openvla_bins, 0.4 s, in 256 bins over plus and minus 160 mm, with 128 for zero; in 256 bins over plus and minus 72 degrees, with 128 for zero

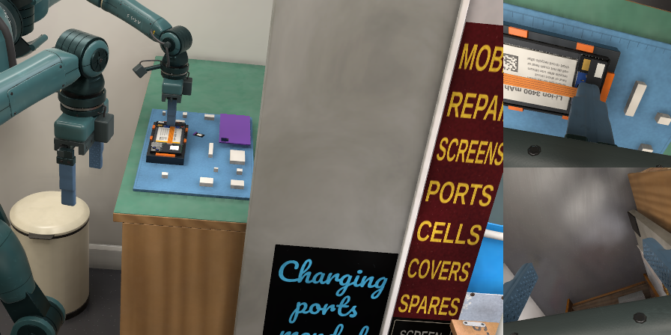R -265 17 1191, -10 87 48, 16 -47 87, 110. L -200 -119 1890, -10 87 49, -1 -49 87, 0. Base. Camera 880, 10 -87 -48

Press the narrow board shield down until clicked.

128 128 128 128 128 128 255 127 137 132 128 128 128 0 128 128 128
